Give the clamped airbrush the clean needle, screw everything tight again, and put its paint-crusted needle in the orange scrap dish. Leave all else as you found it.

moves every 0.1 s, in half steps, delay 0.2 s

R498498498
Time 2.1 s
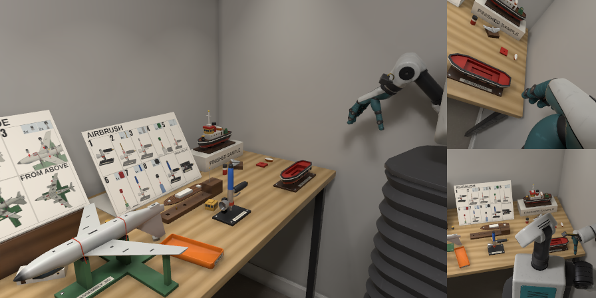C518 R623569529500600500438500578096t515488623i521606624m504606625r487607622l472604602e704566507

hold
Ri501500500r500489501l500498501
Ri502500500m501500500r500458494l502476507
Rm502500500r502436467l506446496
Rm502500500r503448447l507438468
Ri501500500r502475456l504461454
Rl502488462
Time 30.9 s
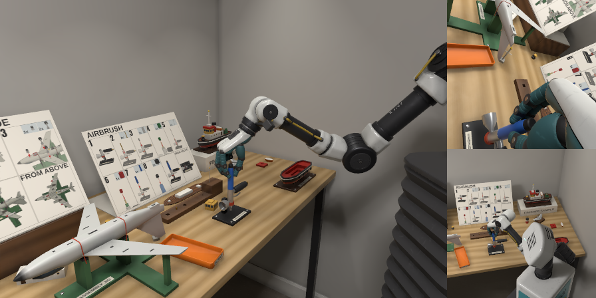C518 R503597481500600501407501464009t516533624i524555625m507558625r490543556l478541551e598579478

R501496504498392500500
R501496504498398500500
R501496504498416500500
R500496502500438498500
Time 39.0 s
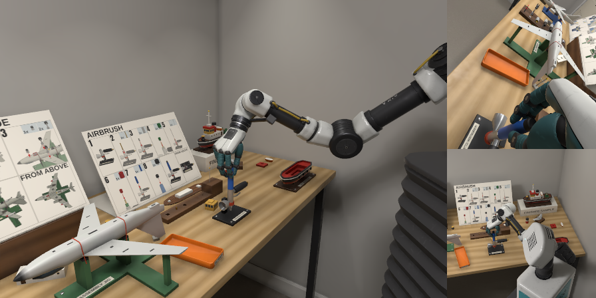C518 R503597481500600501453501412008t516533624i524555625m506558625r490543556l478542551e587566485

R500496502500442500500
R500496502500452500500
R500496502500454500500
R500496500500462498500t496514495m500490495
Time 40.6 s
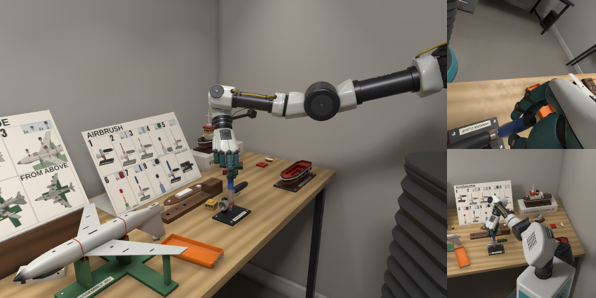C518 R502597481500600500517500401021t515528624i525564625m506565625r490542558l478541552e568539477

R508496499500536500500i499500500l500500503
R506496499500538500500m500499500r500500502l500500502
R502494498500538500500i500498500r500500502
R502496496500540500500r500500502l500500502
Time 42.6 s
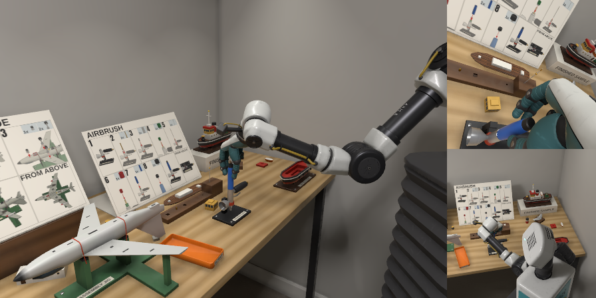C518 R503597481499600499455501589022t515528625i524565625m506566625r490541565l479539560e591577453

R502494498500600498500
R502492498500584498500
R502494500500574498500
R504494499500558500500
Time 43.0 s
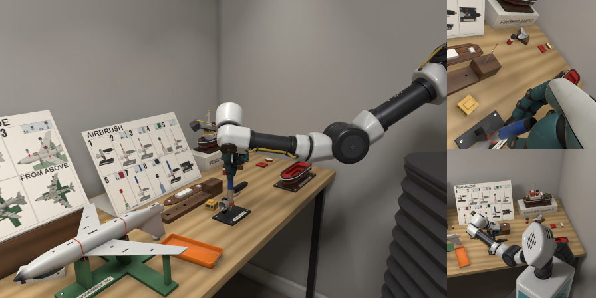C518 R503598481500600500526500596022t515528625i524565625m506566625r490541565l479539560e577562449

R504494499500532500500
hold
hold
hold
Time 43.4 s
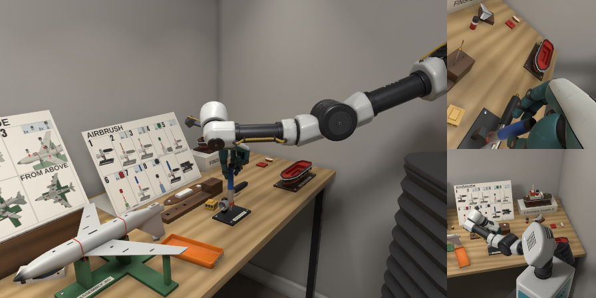C518 R503597481500600500556500583022t515528625i524565625m506566625r490541565l479539560e569547450

Rt500507499i500496500m500495500
hold
Ri500495500m500495500
Rt500499500i500495500m500495500
Rt500499500i500495500m500495500
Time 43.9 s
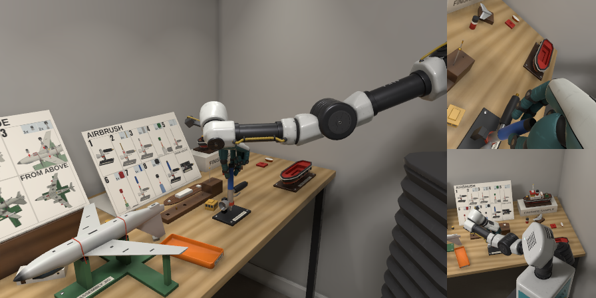C518 R503597481500600500556500583016t515532625i524562625m506562625r490541565l479539560e568546450

R504496499i500495500m500500499
Ri500495500m500501499
Ri500495500
Rt501507498i499498499m500496499l500500499
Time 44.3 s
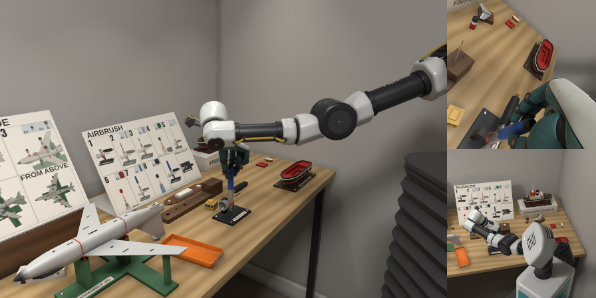C518 R503597481500600500556500583013t515530625i524557625m507559626r490541565l479539560e568547450

Rt501512497i498497498m499494499r500500497l500500497
R502496496500488500500t501509498l501500497
R502496498500464500500t501510497i499495498r500500497
R504496499500442500500t501510497i499494498m500494498r500500497l501501497
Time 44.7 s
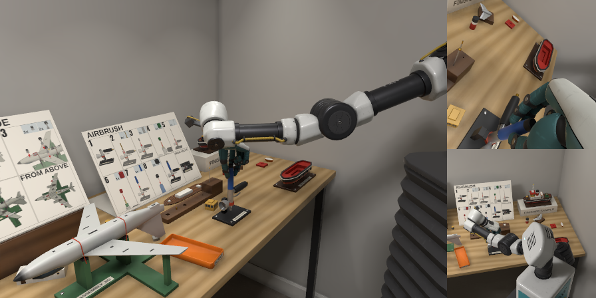C518 R503597481500600500556500583010t515532624i524556626m506559625r490541565l479539559e568547450

R504496499500430502500t500512496i499493497m500494497
R504498499500414502500t500514496m500493497r500500497
R502498498502398502500t499515495i498492497m500492496r500501497l500500498
R504496499502390500500t499516494l500500498
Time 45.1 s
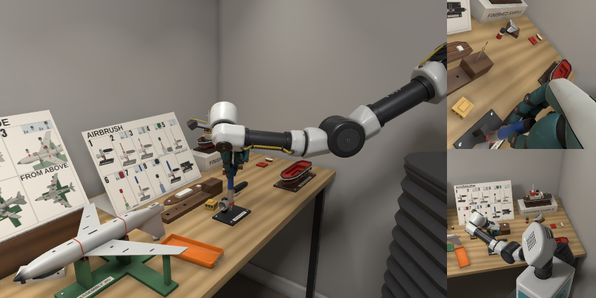C518 R503597481500600499525501597009t516533624i524555625m506558625r490541561l479540555e576560449

R504496499502388500500r500501497l500500498
R504496500500388500500t499516495l500501498
R504496500500388500500
R504496500500386500500r500501499
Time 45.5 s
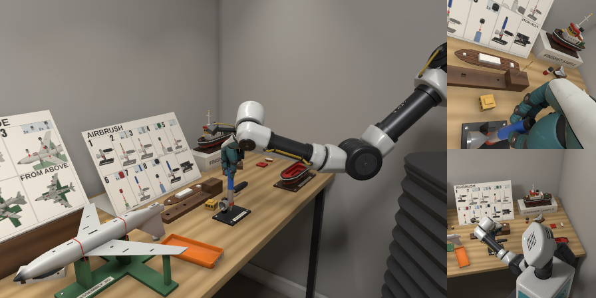C518 R503597481500600500455500589008t516533624i524555625m506558625r490541558l479540553e590576451

R504496500500386502500
R502496502500388502500
R502496502500388500500
R502496502498386500500
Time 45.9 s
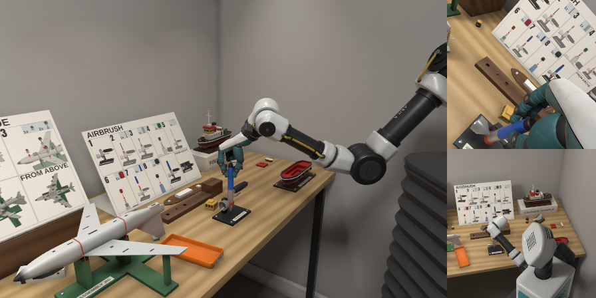C518 R503597481500600500403500523008t516533624i524555625m506558625r490542556l478541551e599582469

R502496502498388500500t498515495m500491496r499501499l500501499
R502496502498388500500
R502496502498390498500
R502496502498392498500
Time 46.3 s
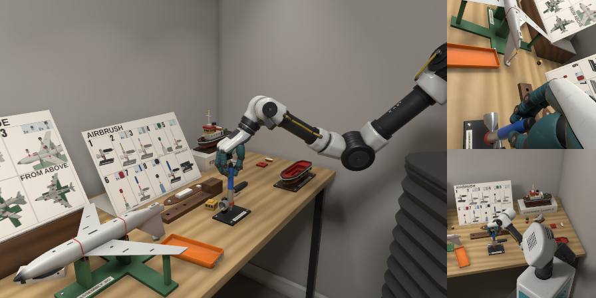C518 R503597481500600501410500456008t516533624i524555625m506558625r490543556l478541551e597577481

R500496502498398500500
R500496502498416500500
R500496502500438500500
R500496502500450498500
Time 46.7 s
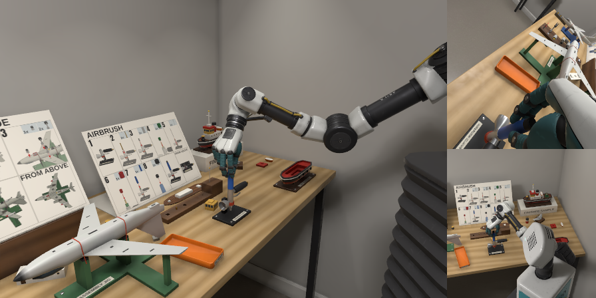C518 R503597481500600501463500407009t516533624i524556625m507558625r490543556l478542550e584563484

R500496502500454498500t497515495
R500496502500458498500
R502496500500474500500
R502496500500490500500
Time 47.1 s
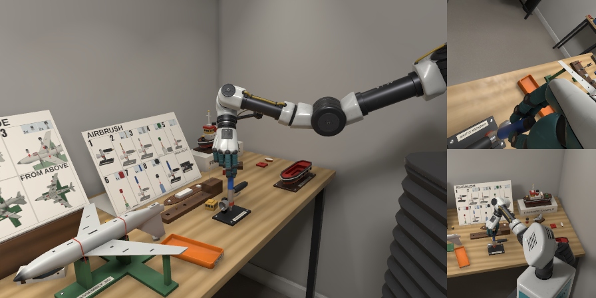C518 R503597481500600500506500400009t516534624i524556625m507559625r490543556l478542550e571546479

hold
Rt497514495m499489495
Rt498513496i498492497m499490495
R500496498502500500500t499506498i499496499m499495498
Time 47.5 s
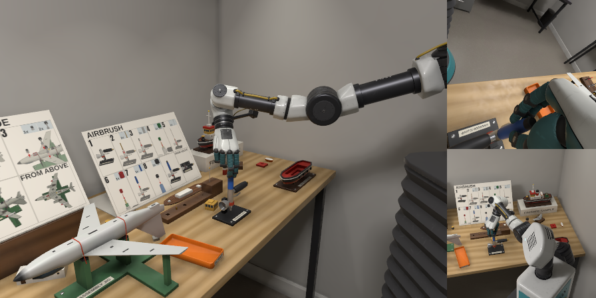C518 R503597481500600499514499401008t515534624i524556625m507559626r490543556l478542550e570543478

Rt501500500i500501500m501500500
R500496498500498500500t500498500i500503500m500503500
R500496498500498498500t500496500i500504500m500505500
R502496498500498498500t499493500i499508500m500506500r500498502l500499502
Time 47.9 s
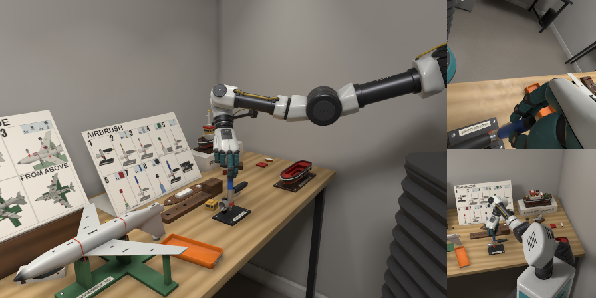C518 R503597481499600500515500401010t516533624i525557626m507560626r490543556l478542550e570543478

Rt499496500i499508499m500505500r500499504l500499503
R504496499500508500500t500498500i499507499m500502500r500498507l501498506
R504496499500522500500i499502500r500499506l501499503
R506496499500532500500i500499500r500499503
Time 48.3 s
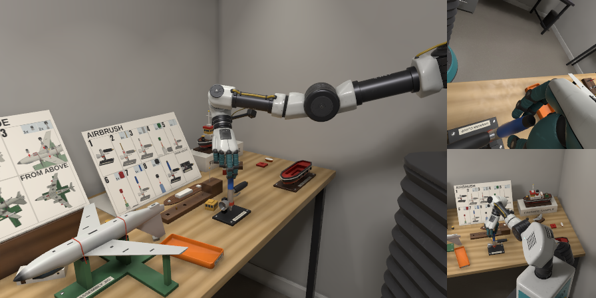C518 R502597481500600500516500401023t515528624i524566625m507566626r490542558l478541553e568540477

R506496497500538500500r500500502l500500502
R504496497500538500500r500500502
R504496497500538500500
R502496498500552500500r500500502l500500502
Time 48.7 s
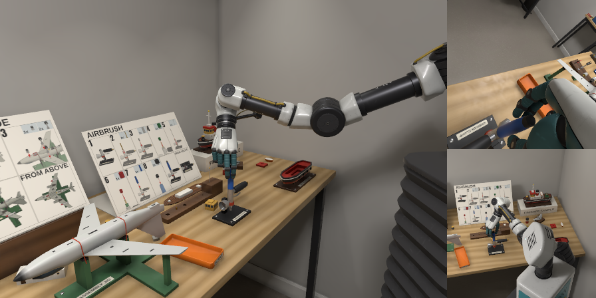C518 R503597481500600500494500400023t515528624i524566625m507566626r490541563l478540556e575552481

R502498498500574500500
R504498499500592500500l501500501
R504496497500604500500l501500501
R502496496500610502500
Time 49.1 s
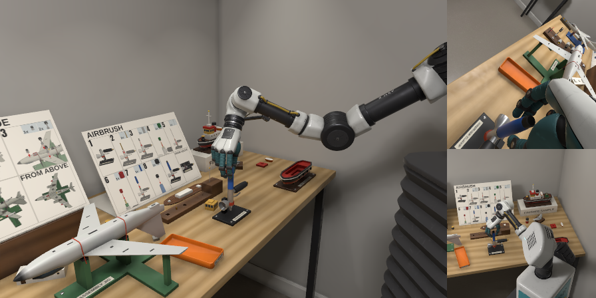C518 R503597481501600501446501416023t515528624i524566625m507566626r490541566l478540559e588567485

R500496496500612502500l500499501
R500496496500614502500
R500496498500614500500
R502498496500612500500
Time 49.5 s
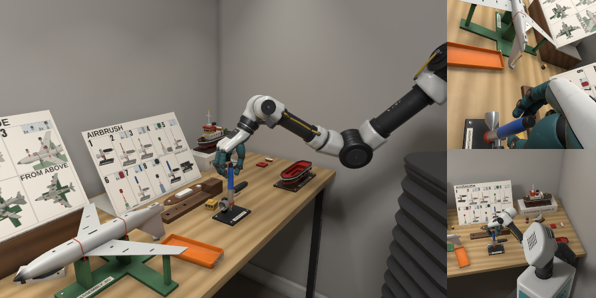C518 R503597481500600500406500467023t515528624i524566625m507566626r490541566l479539560e597577482

R502498498502612498500
R502498498502614498500
R500496496502614498500
R500498496502614498500
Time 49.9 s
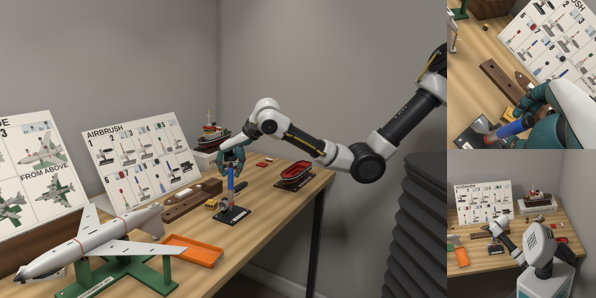C518 R503597481500600499410500543023t515528624i524566625m507566626r490541566l478539560e598582464

R500496496502614498500
R502496496502614498500
R502496496500616498500
R502494496500608498500
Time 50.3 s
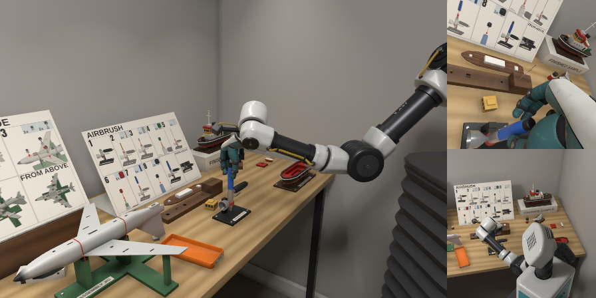C518 R503597481499600499466500594023t515528624i524566625m507566626r490541566l478539560e590576452

R502492498500592498500
R502494498500576498500
R502496498500566498500
R504494499500542500500
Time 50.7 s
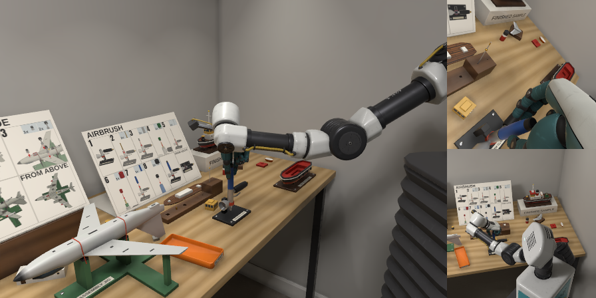C518 R503597481500600500539500592023t515528624i524566625m507566626r490541566l478539560e573555450

R504494499500518500500
hold
hold
R504496499
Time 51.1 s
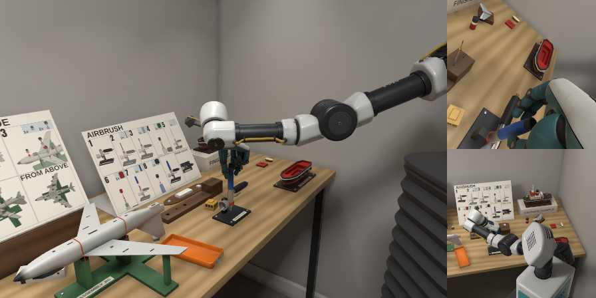C518 R503597481500600500556500583023t515528624i524566625m507566626r490541566l478539560e568547450

hold
hold
hold
Rt500504501i500497501m500494500
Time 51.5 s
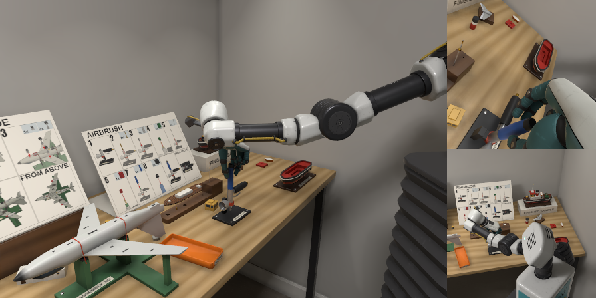C518 R503597481500600500556500583023t515528624i524566625m507566626r490541566l478539560e569547450

hold
Rt500505500i500496500m500494500
Rt500506500i500493500m500494500
Rt500502500m500494500
Rt500501499i500494499m500499499
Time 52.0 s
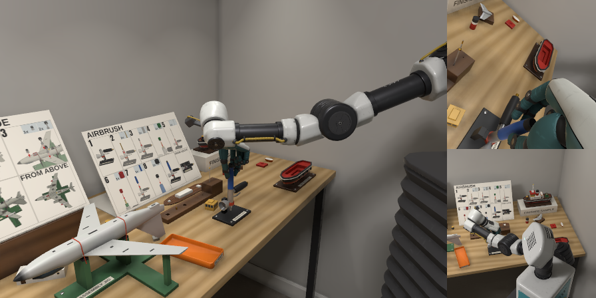C518 R503597481500600500556500583014t515531625i524561626m507560626r490541566l478539560e569547450

Ri500493500
hold
Rt500510498i499498499m499494499l501500499
Rt501515496i498497497m499492497r500500497l501500497
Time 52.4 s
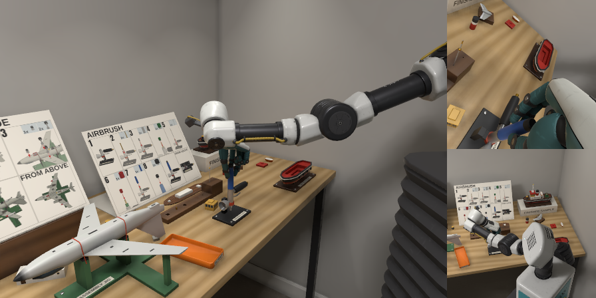C518 R503597481500600500556500583012t515531625i525556626m507559625r490541566l478539560e569547450

R502496496500486500500t501516496i498496497m499492497
R502496496500462500500r500500497
R504496499500442500500m500492497r500500497l501501497
R504496499500428502500i498494498
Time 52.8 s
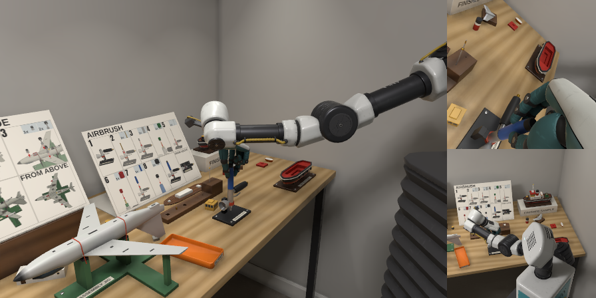C518 R503597481500600500550500586009t515533625i524556625m506558626r490540563l479539557e569548450

R502496498500412502500t500515495i498493497m500491496r500500497
R502498498502396502500t500517494i498492497m500490496r500501497l500500498
R504498499502390500500t500518494i498491497l500500498
R504496499502388500500r500501497l500500498
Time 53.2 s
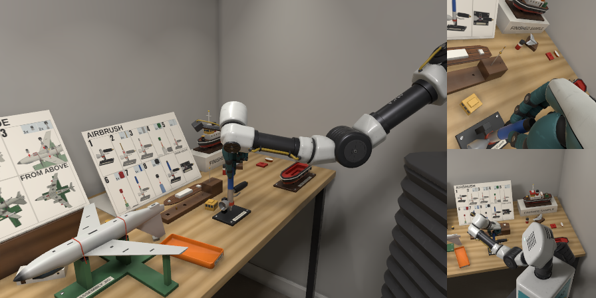C518 R503597481500600499489501599009t516533625i524556625m506558626r490541560l479540554e583569449

R502498500500388500500t499518494l500501498
R502498500500386500500m499490495r500501498
R504498500500388500500
R504498500500388502500
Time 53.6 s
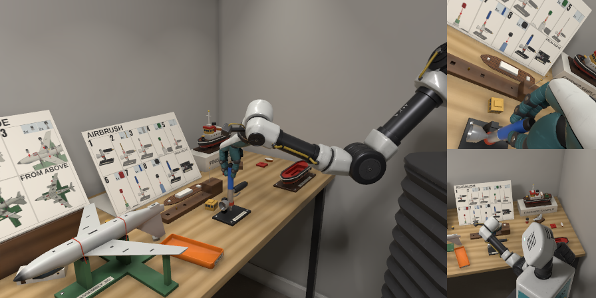C518 R503597481501600500423500564008t516533625i524556626m506558626r490542557l479541552e595580457

R502498500498388500500t498518494r499501499l500501499
R502496502498388500500
R502496502498388500500
R502498502500388500500
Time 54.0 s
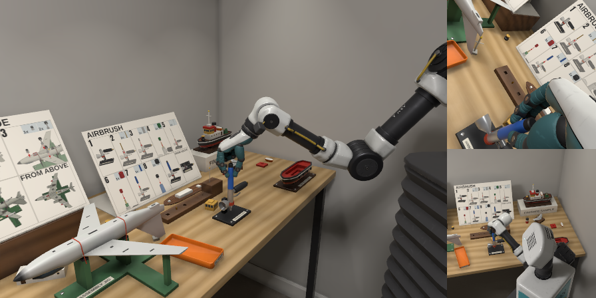C518 R503597481500600500400500502008t516533625i524556626m506558626r490542556l478541551e599582469

R502498502500388500500
R502496502498390500500
R501496504498392498500
R500496504498400498500
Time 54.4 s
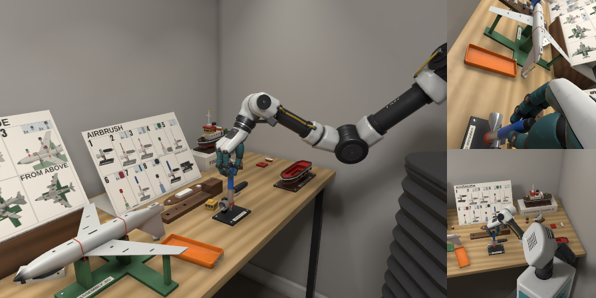C518 R503597481500600501434500425008t516533625i524556626m506558626r489543556l478542551e591571485

R500496502498420500500t497517494i498491496
R500496502498438500500
R500496502500450500500
R500496502500454498500
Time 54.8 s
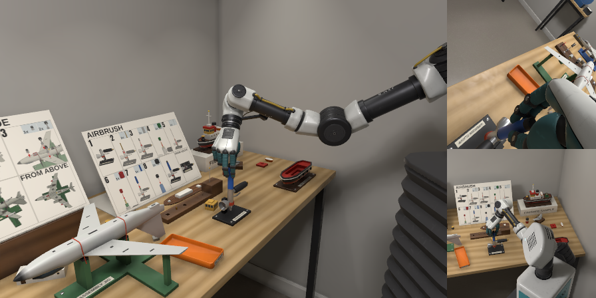C518 R503597481499600500487500401008t516534625i524556625m506558626r489543556l478542551e578556482

R500496500502460498500t496517494
R500496500502474498500
hold
hold
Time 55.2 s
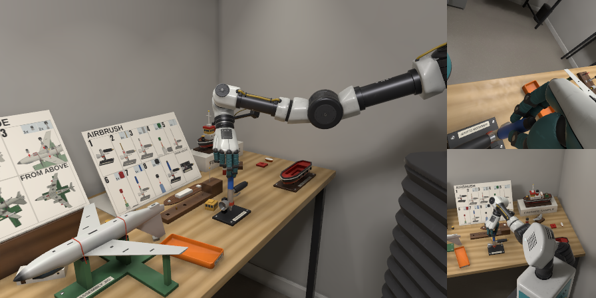C518 R503597481500600500512500401008t516534624i524557625m506558626r489543556l478542551e571546479

hold
R500496498500500500500t497510497i499493498m500493497
R500496498500498500500t499502499i500498499m500498499
Rt500498500i500502500m500501500
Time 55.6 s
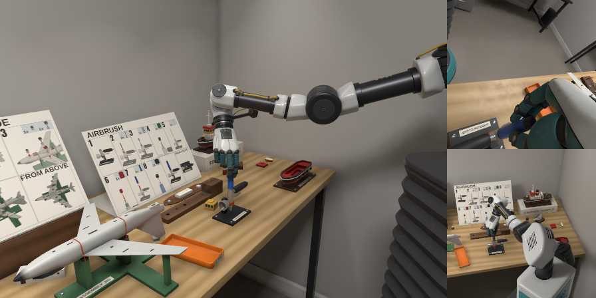C518 R503597481500600500515500401008t515534624i524557625m506559626r489543556l478542551e569542478

R500496498500498500500t500496500i500504500m500504500
Rt500494500i500507500m500507500r500500501l500500501
Rt500494500i500507500m500507500r500500503l500499504
R504496497500514498500t500497500i499506499m500504499r500499504l501497504
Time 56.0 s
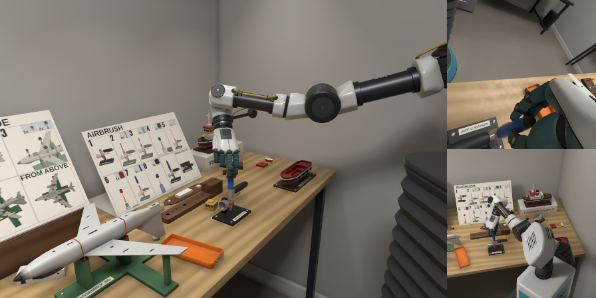C518 R503597481499600500516500401014t516532624i525561626m506561626r489543556l478542551e569541477

R506496497500528498500i499503500r500498507l501499504
R508496499500536500500i499500500m500499500r500499504
R506494499500538500500r500501504l500500502
R504496499500540500500r500500502l500500502
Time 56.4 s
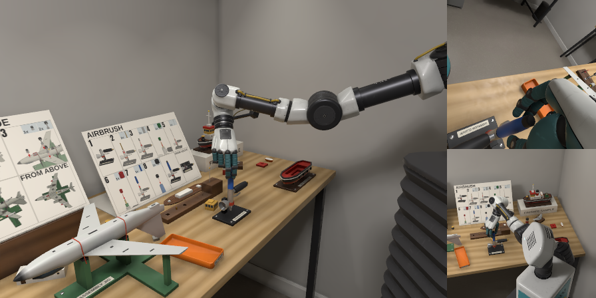C518 R503597481500600500505500400024t515527624i524567625m506566625r490541562l478540555e571547479

R502496496500544500500i500499500r500500502
R502498498500562500500l501500502
R502496498500584500500r500499501
R504496497500600500500r500499501
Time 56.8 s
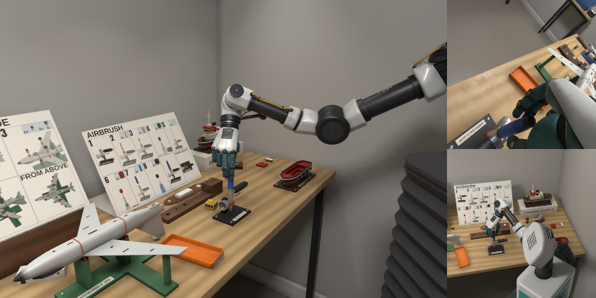C518 R503597481500600500475500403023t515527624i524566625m506566626r490541564l478540557e579558483

R504496497500608502500l500499501
R502496496500612502500r500500501
R500496496500614502500
R500496496500612500500
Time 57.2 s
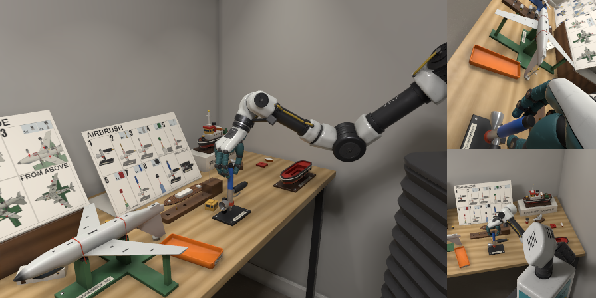C518 R503597481500600500414500450023t515527624i524565625m506566626r490540566l478539559e596576483

R500498498500612500500
R500498498500614498500
R502498498502614498500
R502498496502614498500
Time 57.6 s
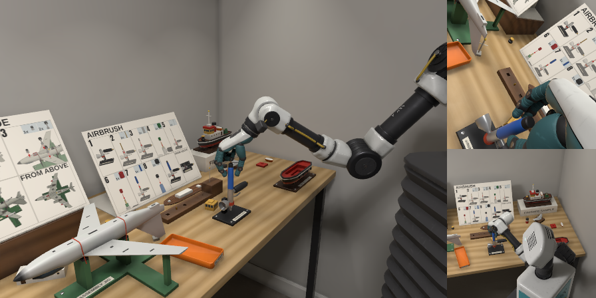C518 R503597481500600499401500515023t515527624i524565625m506566626r490540566l478539559e599581472

R502498496502614498500
R500496496502614498500
R500496496502612498500
R500496496502614498500
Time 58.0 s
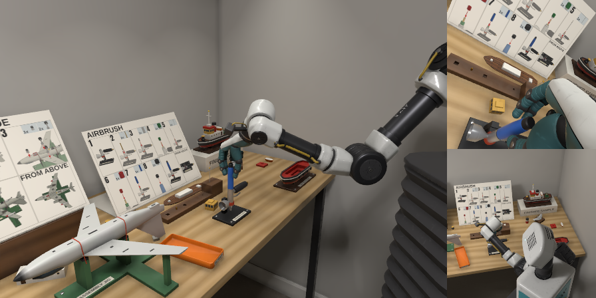C518 R503597481499600499441501581023t515527624i524565625m506566626r490540566l478539559e594579455

R500496496500614498500
R502494498500600498500
R504494499500582498500
R504494499500572498500
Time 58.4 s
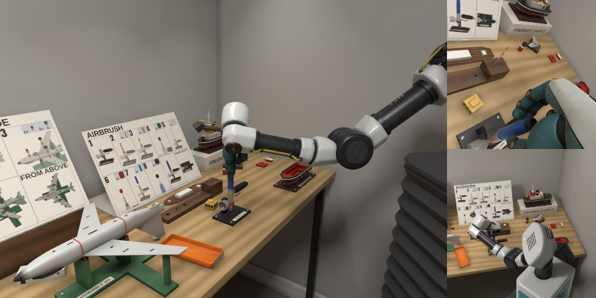C518 R503597481499600499521501598023t515527624i524565625m506566626r490540566l478539559e577561449

R504494499500554500500
R504494499500528500500
hold
R502494498
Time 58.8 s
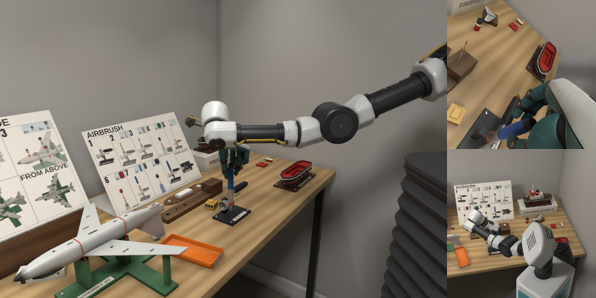C518 R503597481500600500556500583023t515527624i524565625m506566626r490540566l478539559e569548450

R502496498500500500500
R502496498
hold
Rt500505500i500495500m500494500
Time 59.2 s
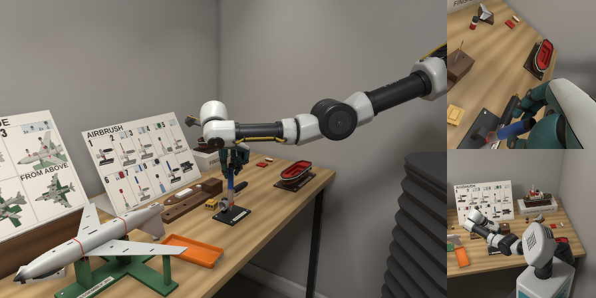C518 R503597481500600500556500583023t515527624i524565625m506566626r490540566l478539559e569547450

hold
Rt499505500i500494500m500494500
Rt499505500i500494500m500494500
Rt499500500i500494500m501494500
Ri500494500m500499499
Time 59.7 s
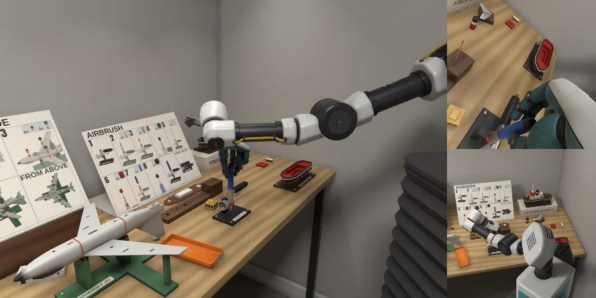C518 R503597481500600500556500583014t515531625i524561626m506560626r490540566l478539559e568547450

Rt500505499i499498499m500496498
Rt501513497i499496498m499494497r500500498l501501499
Rt502519494i498495497m500491496r500500497l501501497
Rt501515495m500493497
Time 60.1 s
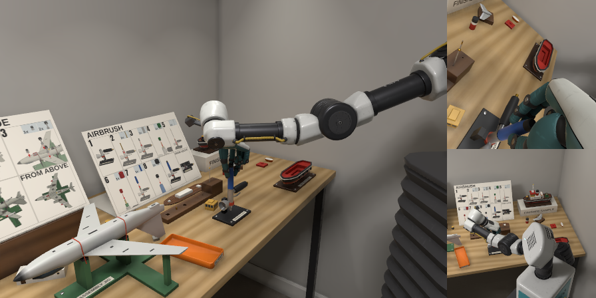C518 R503597481500600500556500583011t515531625i524556626m506558626r490540566l478539559e568547450

R504496499500496500500i499495498m500492497r500500497l501500497
R502496498500474500500t501513496r500500497l501500498
R502496498500450500500l500500498
R504496499502434502500t501515496i498494498m499491496r500500497l500500498
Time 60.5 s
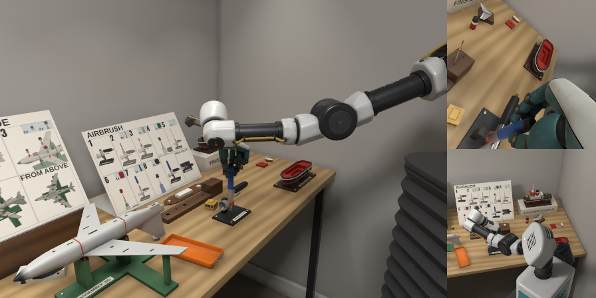C518 R503597481501600500554500584009t515533624i524556625m506558626r490540562l479540556e570549450

R502496498500420502500t501517495i498493498l500500498
R502496498500404502500t500518494i498492497m499490495r500501497l500501498
R502496498500392500500m500490495r500501497l500501498
R504496499502388500500
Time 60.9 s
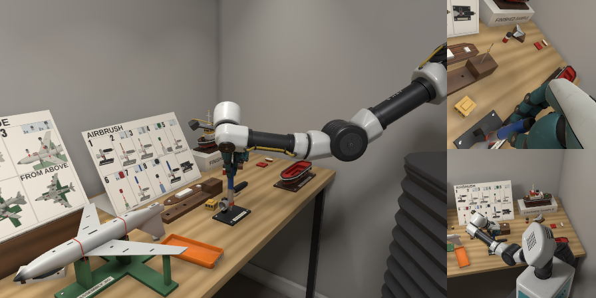C518 R503597481500600499516501599009t517533625i524557625m506558626r490540560l479540554e578563449

R504496500502388500500r500501498l500501499
R504496500500388502500
R504496500500388502500
R502496500500388500500t498518493r500502499l500501499
